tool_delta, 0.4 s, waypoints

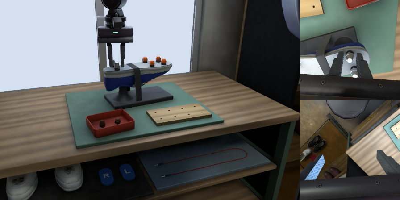R 445 26 717, 0 100 0, -96 0 28, 110. L -110 240 884, 0 100 0, -99 0 -11, 26. Base. Camera 406, 0 39 92, 100 -1 0

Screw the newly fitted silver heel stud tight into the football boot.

R500500500500500500500 L500500500500500468474 B500500500
